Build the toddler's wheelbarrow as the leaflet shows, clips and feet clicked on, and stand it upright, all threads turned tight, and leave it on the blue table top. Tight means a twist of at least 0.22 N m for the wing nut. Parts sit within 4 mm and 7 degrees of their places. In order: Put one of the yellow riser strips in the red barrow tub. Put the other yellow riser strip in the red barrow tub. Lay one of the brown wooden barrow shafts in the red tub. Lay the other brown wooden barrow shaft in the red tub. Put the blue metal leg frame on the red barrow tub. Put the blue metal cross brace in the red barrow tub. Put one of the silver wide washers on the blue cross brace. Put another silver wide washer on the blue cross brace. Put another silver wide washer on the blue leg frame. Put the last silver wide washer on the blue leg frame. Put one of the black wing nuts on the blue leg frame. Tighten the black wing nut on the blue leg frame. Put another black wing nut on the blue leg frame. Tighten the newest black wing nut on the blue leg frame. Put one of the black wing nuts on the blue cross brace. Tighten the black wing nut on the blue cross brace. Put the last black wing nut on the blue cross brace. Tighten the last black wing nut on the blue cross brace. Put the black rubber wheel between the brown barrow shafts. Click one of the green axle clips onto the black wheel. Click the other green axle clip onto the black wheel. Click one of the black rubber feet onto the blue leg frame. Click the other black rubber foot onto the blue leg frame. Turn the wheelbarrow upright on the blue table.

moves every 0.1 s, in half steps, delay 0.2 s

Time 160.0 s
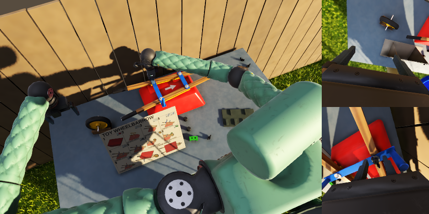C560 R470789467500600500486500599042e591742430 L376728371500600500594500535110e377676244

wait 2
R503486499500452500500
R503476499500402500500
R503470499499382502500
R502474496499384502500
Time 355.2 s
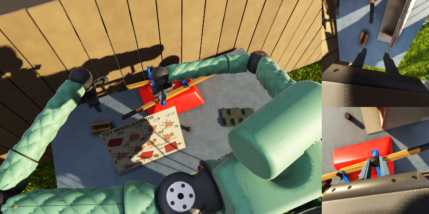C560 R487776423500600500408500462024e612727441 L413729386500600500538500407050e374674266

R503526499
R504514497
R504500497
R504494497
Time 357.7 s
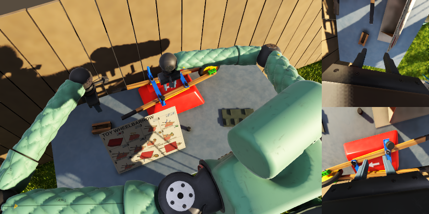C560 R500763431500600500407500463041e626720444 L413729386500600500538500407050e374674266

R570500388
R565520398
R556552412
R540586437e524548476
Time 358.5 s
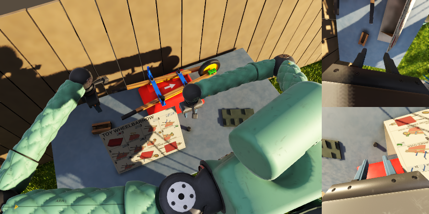C560 R525779396500600501407500464041e643734436 L413729386500600500538500407050e374674266

R504616497e503548472
R503590499e500536479
R503562499
R501534498
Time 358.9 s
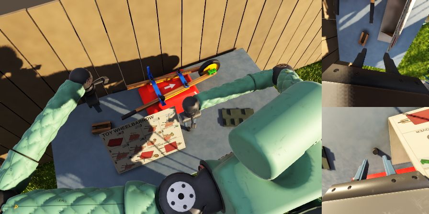C560 R525806396500600500407500463041e645744430 L413729386500600500538500407050e374674266

hold
hold
hold
hold
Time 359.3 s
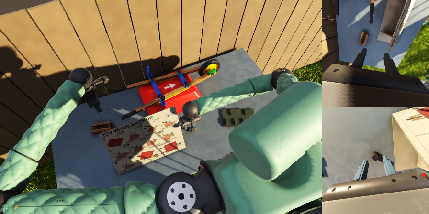C560 R524815395500600500407500463041e646748428 L413729386500600500538500407050e374674266

R502512501
R502526501
R503534499
R503532499
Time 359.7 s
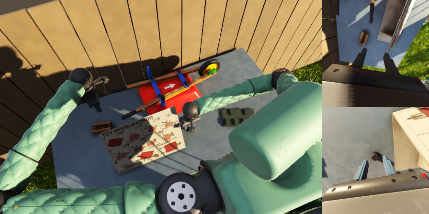C560 R524817396500600500407500464041e646748428 L413729386500600500538500407050e374674266

R503530499
R503522499
R501512498
hold
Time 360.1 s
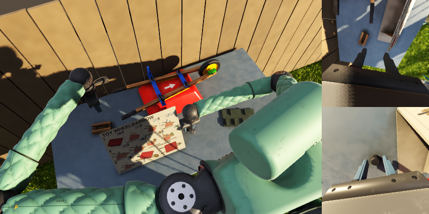C560 R524824396500600500407500464041e646751426 L413729386500600500538500407050e374674266

R503498499
R503498499500500500479
hold
hold
hold
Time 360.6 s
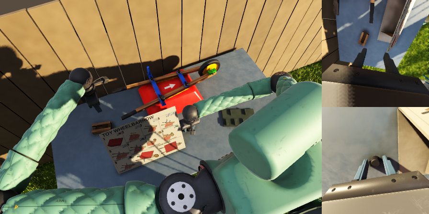C560 R524825396500600500407500464041e646752425 L413729386500600500538500407050e374674266

hold
hold
R503480499
R503456499
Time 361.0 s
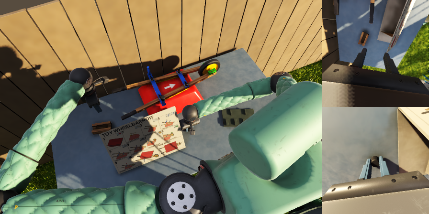C560 R524825396500600500407500464022e646752425 L413729386500600500538500407050e374674266

R503422499e495468522
R501392498e494458529
R501374498e490452531
R503366499e488450532
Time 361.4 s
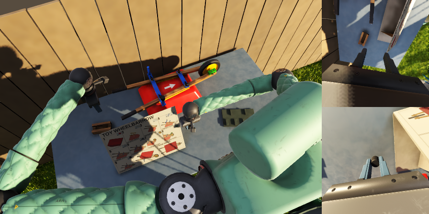C560 R525814396500600500407500463022e646748428 L413729386500600500538500407050e374674266

R501368503e486450531
R496370512500504500500e480448530
R479390541498514499500e472454528
R460420572498526499500e463464523
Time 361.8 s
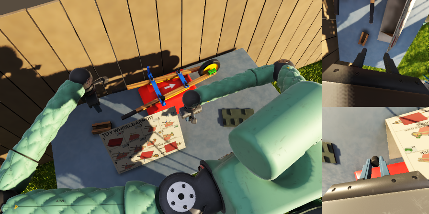C560 R524786396500600500407500464022e644738434 L413729386500600500538500407050e374674266

R443452595500534500500
R438472605500538500500
R434480612500542500500
R434482608502542501500
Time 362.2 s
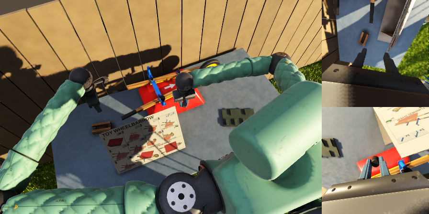C560 R514772413500600500401500483022e638730439 L413729386500600500538500407050e374674266

R433480610502546501500
R431478610502548501500
R430478608502552501500
R427478609502554501500
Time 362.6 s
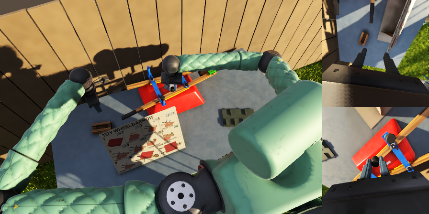C560 R500768436500600499401500515022e627728441 L413729386500600500538500407050e374674266

R426476606502558501500
R426474601502562501500
R425472599502566501500
R425472591502570501500
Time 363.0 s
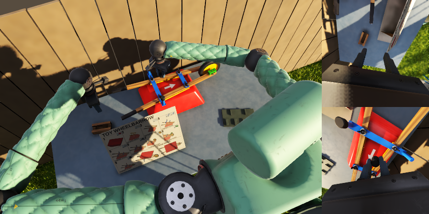C560 R484763459500600499415501553022e611724442 L413729386500600500538500407050e374674266

R428472582503570499500
R439480565503564499500
R463500539504542502500
R489524512504516502500
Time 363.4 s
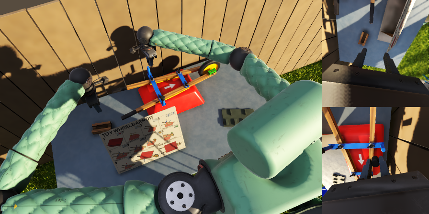C560 R468758477501600498450502587022e591719440 L413729386500600500538500407050e374674266

R504524502
hold
hold
hold
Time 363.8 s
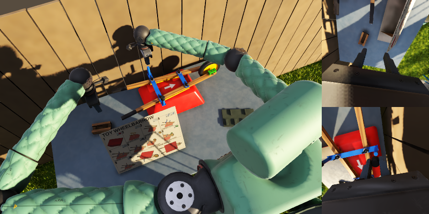C560 R465761481500600500462500592022e585718439 L413729386500600500538500407050e374674266

hold
R501498498
hold
R502498496
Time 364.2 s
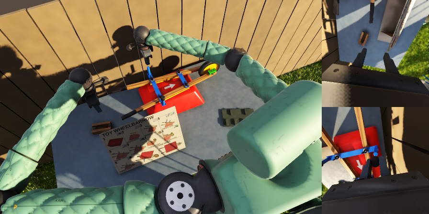C560 R464762480500600500462500592022e584718438 L413729386500600500538500407050e374674266

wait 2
R503496499
hold
R503504499
R503516499
R502528501
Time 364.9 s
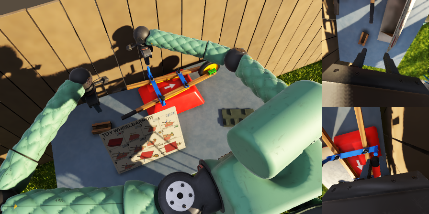C560 R464762480500600500462500592022e584719438 L413729386500600500538500407050e374674266

R504534502
R504530500
R504524500
R503518499
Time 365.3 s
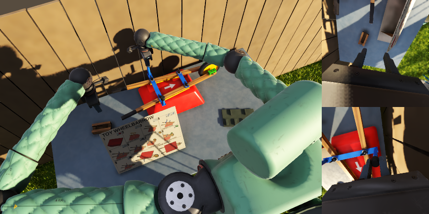C560 R464768481500600500461500592022e584721437 L413729386500600500538500407050e374674266

R502514496
R502508496
R503506499
hold
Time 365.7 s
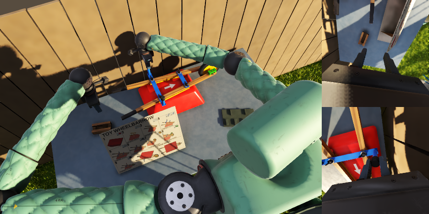C560 R464772481500600500462500592023e584723437 L413729386500600500538500407050e374674266

hold
R504496497500500500490
hold
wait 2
R503498499
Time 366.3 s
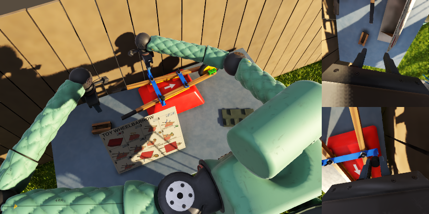C560 R464773481500600500462500592024e584723437 L413729386500600500538500407050e374674266

hold
hold
hold
hold
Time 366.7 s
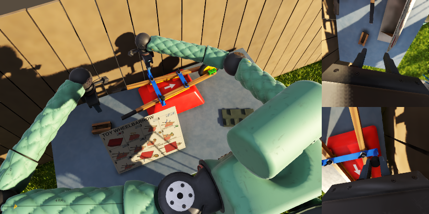C560 R464774481500600500462500592023e584723436 L413729386500600500538500407050e374674266

hold
R504494497
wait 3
R503504499
R503512499
R504518497
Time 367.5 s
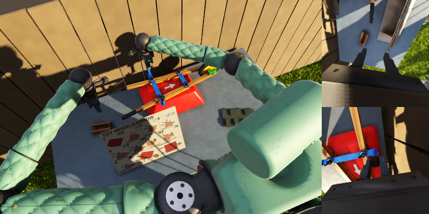C560 R464773481500600500462500592023e584723437 L413729386500600500538500407050e374674266

R504518497
R503518499
R505522498
R505524498
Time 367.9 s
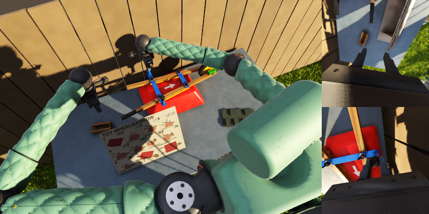C560 R464776481500600500462500592023e584724436 L413729386500600500538500407050e374674266

R505522498
R505512498
R505500498
R505494498
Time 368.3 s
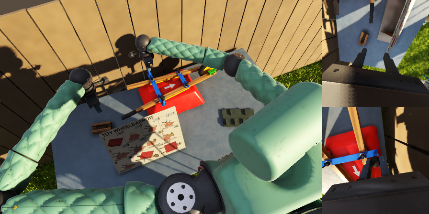C560 R464776481500600500462500592023e583724436 L413729386500600500538500407050e374674266

R505488498
hold
hold
R504488497500500500518
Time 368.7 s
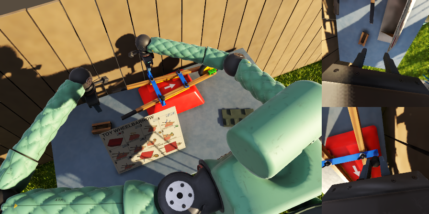C560 R464776481500600500462500592023e584724436 L413729386500600500538500407050e374674266

hold
hold
hold
hold
